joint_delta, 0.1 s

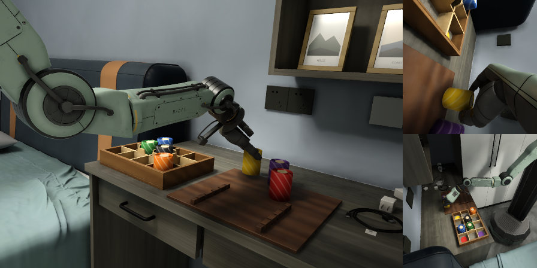R joints 32 30 67 21 -43 -86, 759 -379 88, 37 -64 -67, 87 50 0, 32, tips 20 20 149, 20 90 150, 8 53 85, -13 48 75. Torso joints 626. Camera -85 -465 311, 94 27 -21, 29 -96 6

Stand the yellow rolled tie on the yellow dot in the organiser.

R479482583456444557485t501510499i501491499m500500496r500500497
